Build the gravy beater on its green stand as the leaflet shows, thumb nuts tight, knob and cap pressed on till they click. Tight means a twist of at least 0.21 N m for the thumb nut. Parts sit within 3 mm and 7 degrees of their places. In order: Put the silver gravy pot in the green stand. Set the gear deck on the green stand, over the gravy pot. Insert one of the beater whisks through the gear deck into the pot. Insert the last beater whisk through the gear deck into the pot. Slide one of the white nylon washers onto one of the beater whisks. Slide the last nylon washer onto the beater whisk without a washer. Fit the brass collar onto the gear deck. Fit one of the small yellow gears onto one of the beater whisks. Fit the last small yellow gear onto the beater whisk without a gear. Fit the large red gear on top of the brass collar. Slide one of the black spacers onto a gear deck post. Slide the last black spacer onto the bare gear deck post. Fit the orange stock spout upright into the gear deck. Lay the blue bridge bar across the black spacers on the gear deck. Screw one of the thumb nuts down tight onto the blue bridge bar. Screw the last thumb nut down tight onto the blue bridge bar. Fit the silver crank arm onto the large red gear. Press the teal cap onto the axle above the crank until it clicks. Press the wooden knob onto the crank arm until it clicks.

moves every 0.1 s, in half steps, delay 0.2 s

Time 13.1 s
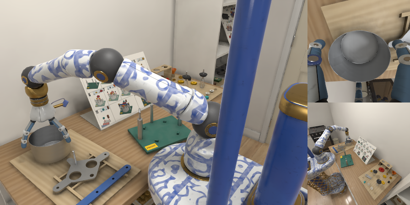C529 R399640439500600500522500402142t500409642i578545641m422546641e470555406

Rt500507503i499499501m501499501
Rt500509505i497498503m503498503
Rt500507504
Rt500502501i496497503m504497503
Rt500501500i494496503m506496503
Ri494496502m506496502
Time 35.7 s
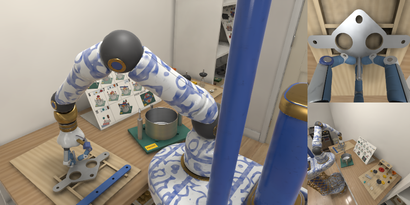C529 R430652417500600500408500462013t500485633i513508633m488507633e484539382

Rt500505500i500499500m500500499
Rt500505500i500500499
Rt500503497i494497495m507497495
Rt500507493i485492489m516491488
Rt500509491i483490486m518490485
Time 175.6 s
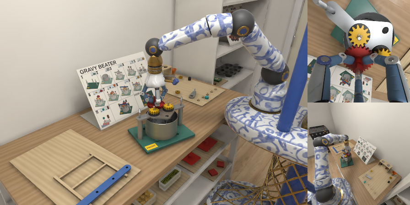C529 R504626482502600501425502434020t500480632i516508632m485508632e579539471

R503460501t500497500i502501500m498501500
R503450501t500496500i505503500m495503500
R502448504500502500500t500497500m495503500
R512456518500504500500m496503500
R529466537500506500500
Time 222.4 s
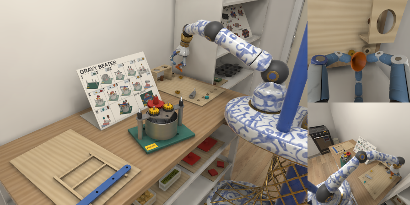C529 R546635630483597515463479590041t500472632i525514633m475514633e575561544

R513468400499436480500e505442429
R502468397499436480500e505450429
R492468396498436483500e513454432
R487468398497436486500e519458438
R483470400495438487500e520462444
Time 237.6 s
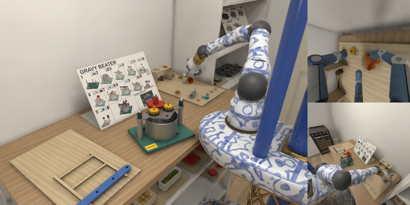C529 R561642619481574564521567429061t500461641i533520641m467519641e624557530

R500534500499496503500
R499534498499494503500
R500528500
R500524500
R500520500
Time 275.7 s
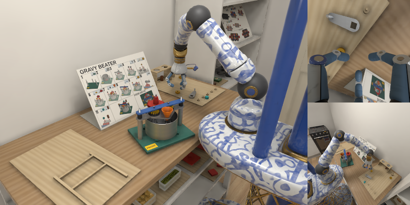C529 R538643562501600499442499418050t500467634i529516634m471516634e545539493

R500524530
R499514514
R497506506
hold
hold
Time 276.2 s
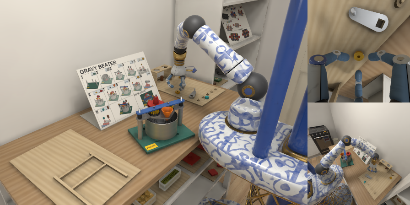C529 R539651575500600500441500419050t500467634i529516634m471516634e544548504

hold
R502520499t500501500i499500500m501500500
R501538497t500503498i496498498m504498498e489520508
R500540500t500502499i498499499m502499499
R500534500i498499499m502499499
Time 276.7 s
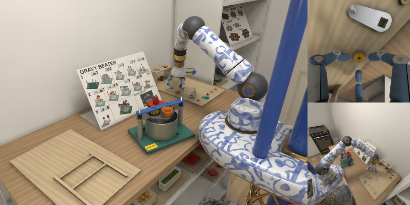C529 R539655575500600500441500420049t500468634i529516634m472516634e544549505

R502520499t500504498i494497497m506497497
Rt500499501i499500500m501500500
Rt500501500i496498499m504498499
Rt500499501i502501501m498501501
Rt500503500i499499501m501499501
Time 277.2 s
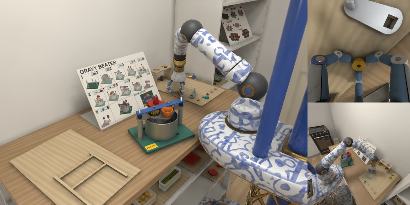C529 R539660575500600500441500420040t500471632i524514631m476514631e542553507

Rt500505500i497498501m503498501
hold
Rt500504500i496498500m504498500
Rt500503500i496498500m504498500
Rt500503500i496498500m504498500
Rt500503500i496498500m504498500
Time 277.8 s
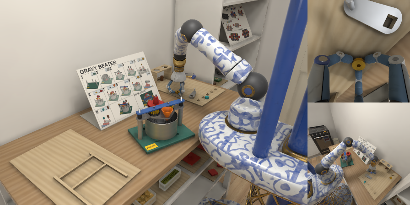C529 R539660575500600500441500420031t500476632i520512632m480512632e542553507

Rt500499500i500499500m501500500
Rt500502498i496497497m504498497
Rt500505497i492495495m508495495
Rt500507496i490494493m510494493
Ri491495494m509495494
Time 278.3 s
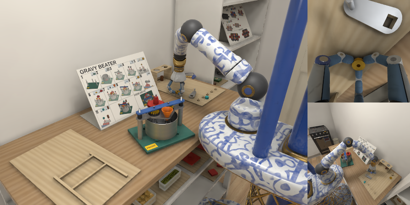C529 R539660575500600500441500420025t500478632i518510632m483510632e542553507

Ri491496495
hold
hold
R500478500
R496458497500498500500
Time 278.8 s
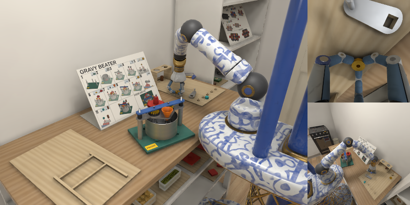C529 R539661575500600500441500420023t500479631i517509631m483509631e542553507

R482454478500488500500
R462458457499476498500
R443462439499466498500e489468445
R435466428500460500500e488468439
R430466424500458500500
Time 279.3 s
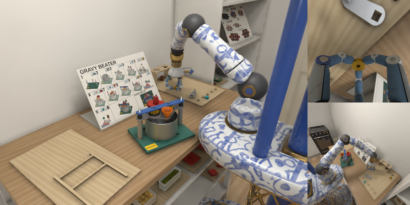C529 R532650569500600500451500413023t500479631i517509631m483509631e543546501

R430468424500458500500
R429468422499456498500
R430468424497458499500e499480451
R430470424498458501500e500484453
R431470421500456500500e504484455
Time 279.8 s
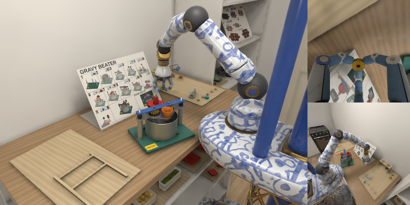C529 R513641548500600501491501400023t500479631i517509631m483509631e542537485

R435468419500456500500e505484459
R438468417498456501500e505484461
R443468413497454499500
R448468410499454498500
R454466409500454500500
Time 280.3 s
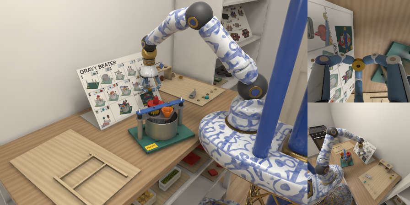C529 R495633525500600500533500405023t500479631i517509631m483509631e542532472

R461468405500454500500
R471468402498454501500
R479468400498452501500
R493468400500454500500i491497496m509494495
R504470396499456498500
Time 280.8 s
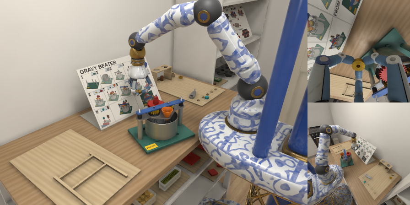C529 R484624499500600500571500429023t500479631i517509631m483509631e547527462

R513472396499456498500
R519474399500458500500
R520478401498458501500e540480490
R519482407497462499500e530486500
R513492434499474498500e515492503
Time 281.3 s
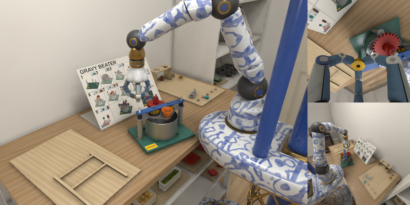C529 R486616470499600501594501465023t500479631i516510631m483509632e558520455

R506502461499484498500e505498502
R504506482497492499500e499500503
R503504494497496499500
R502500499
hold
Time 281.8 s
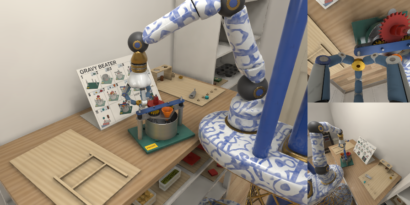C529 R488615457500600500599500484023t500479631i516510631m483509632e563518455

hold
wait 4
R499504503
R497510506e492504511
R496514509e491504516
R498516510497500499500e491504514
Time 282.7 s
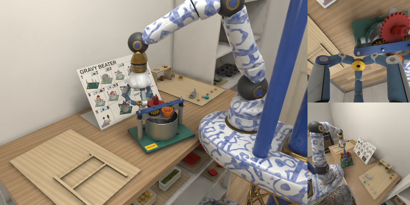C529 R488616458500600500599500484023t500479631i516510631m483509632e562518455

R500512504
R501508502500500500500
R500506500
R500504500
R500504500m510495493
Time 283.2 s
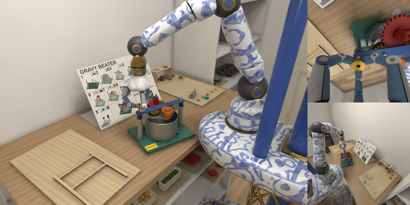C529 R488620459501600499599499484023t500479631i516510631m483509632e560519458

R500506500
R500506500
R500504500
R500502500
hold
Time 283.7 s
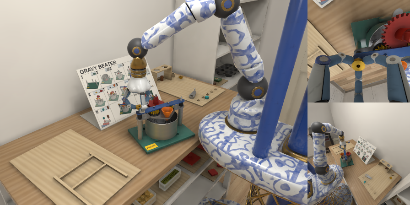C529 R488621459501600499599499484023t500479631i517510631m483509631e559520458

hold
R500508500
R500516500500508500500
R500512500500550500500
R500504500500594500500
R500500500500612500500
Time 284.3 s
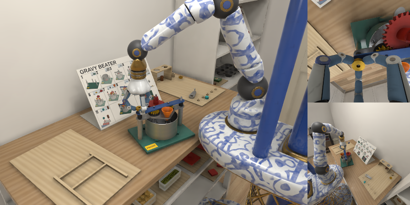C529 R488624459501600499598499482023t500479631i517510631m483509631e558520458

R499500498500614500500
R499502498500616500500
R499502498500616500500e498502474
R499500498500614500500
R499500498500614500500
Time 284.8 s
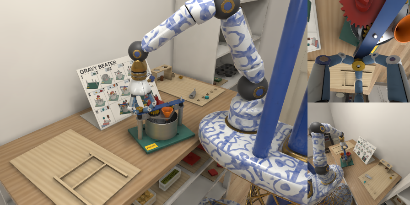C529 R488624459499600499536499407023t500479631i517509631m484510631e559520454

R498502501500616500500
R498502501502616499500
R500500500500614500500t500505498i490497494m509494495e494508471
R498500501500616500500
R498502501500614500500
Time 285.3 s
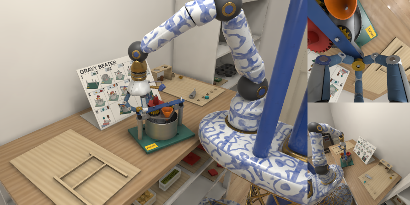C529 R488624459500600501433501426023t500479631i517509631m484509631e558521448

R500502500500614500500
R500500500500614500500e496512471
R501502502500614500500
R501502502500614500500
R501502502500614500500
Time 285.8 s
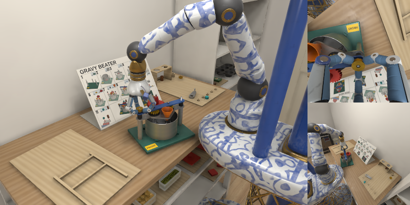C529 R488624459501600501404501528023t500479631i516509631m483509631e557523440

R500502500500614500500e493516465
R500502500500616500500
R502502499500614500500
R502502499502616499500e493520461
R502502499502616499500
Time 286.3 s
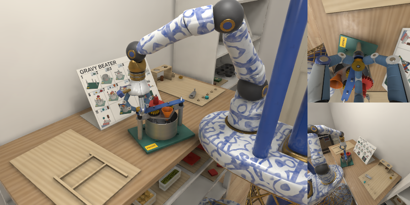C529 R488624459502600500482500598023t500479631i516509631m483509631e555527432

R502502499500614500500
R502502499500614500500e492530459
R502502499502606499500
R502502499502566499500
R500502500500522500500
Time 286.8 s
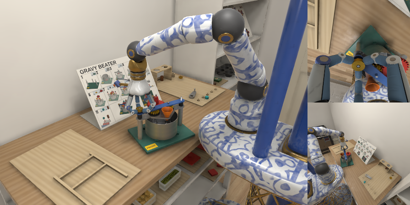C529 R488624459502600499580500560023t500479631i517509631m483509631e554533422

hold
R502502499500500500500
hold
Rt500504499i493497497m507496496
R499498498501494502500t500501500i497499499m503498499
R499496498504482503500t500499500i500501500m499500500
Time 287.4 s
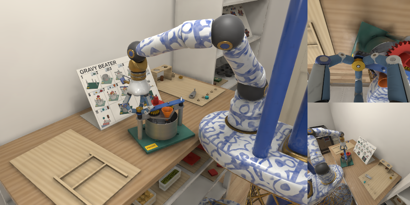C529 R488624459501600499594499534023t500479631i517509631m483509631e553536419

R500498500504444503500i501500500m499500500
R500498500501406502500t500498499i501500499m499501499
R501498502500390500500i501500499m499501500e509472538
R500498500500384500500
R499500498500386500500
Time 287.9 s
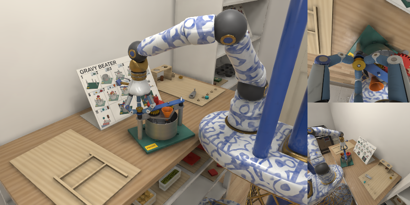C529 R488624459499600500573500568027t500478631i519511632m481510632e555532423

R500500500500386500500i500499499
R501498502500388500500e503484532
R498498501500388500500i500499500m500501499
R500500500500386500500
R501500502500386500500i500500501m499501500
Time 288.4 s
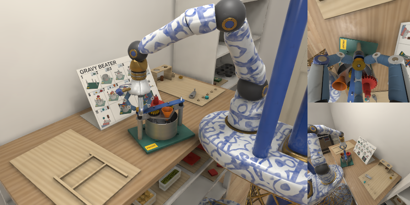C529 R488624459500600499472501596029t500476631i519511631m480510632e557526433

R500498500500386500500
R500498500500388500500e502494521
R500500500500388500500t500500501i500501500
R500500500500386500500i501501500
R500498500500388500500t500499501i501501501
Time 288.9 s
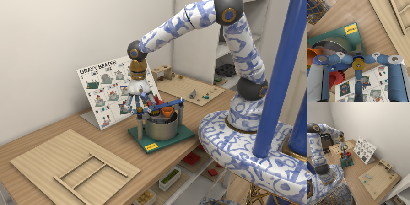C529 R488623459500600499402501518030t500476631i520511632m480511632e558523442

R500498500500388500500m499501501
R500500500500386500500i501500501e501496515
R501500502501386502500i501500500
R500500500503388501500
R500500500502388499500
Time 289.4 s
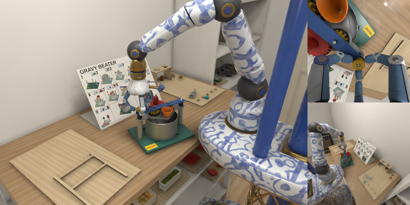C529 R488623459501600500440500420032t500476632i521512632m479512632e558521448

R500500500500386500500
R500500500500386500500
R501498502502388499500e502498512
R500498500500388500500
R500500500500388500500
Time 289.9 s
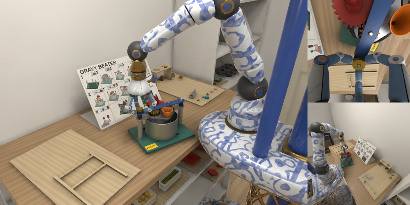C529 R488624459500600500543500410033t500475632i521512632m479512633e558520454

R501500502500394500500
R502500499500436500500
R502500499501480502500
hold
hold
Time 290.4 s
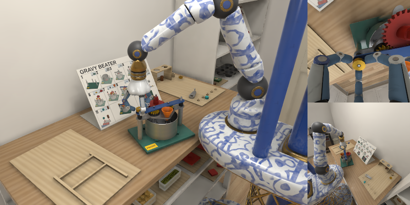C529 R488624459500600500598500481033t500475632i521512632m479512633e558520458

R498498501500506500500t500503500i498499500m502499500
R500498500499518498500t500505500i496498500m504497500
R500500500499556498500m504497500
R500500500500594500500t500501500i496498500m504498500e499502480
R502500499500610500500t500501499i497499498m503498498
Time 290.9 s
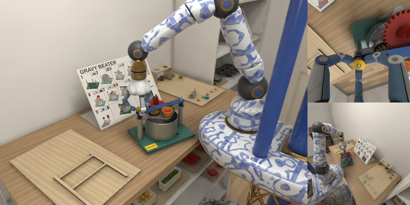C529 R488623459500600501597500476029t500478632i520511632m480511633e559520458

R500500500498612501500t500504497i492497495m507496494
R500500500498614501500t500507496i489496493m510494493
R500500500500614500500m509495494e499502476
R500498500500614500500
R500498500500614500500t500505497
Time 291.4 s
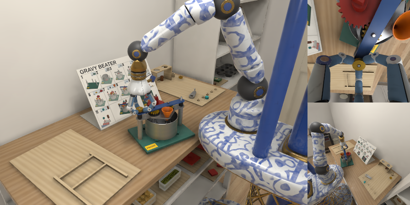C529 R488624459500600500531500405024t500480631i518509632m483510632e559520454

R500498500500614500500m508494494
R500498500500612500500
R500498500498614501500e498506474
R498498501498614501500
R500498500500614500500
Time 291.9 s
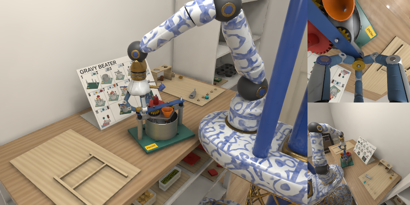C529 R488624459501600500430501429023t500480631i518509631m483509632e558521448

R500498500499612498500
R500498500498614501500i491498495
R500498500498616501500e500508470
R501498502500612500500
R500498500500614500500
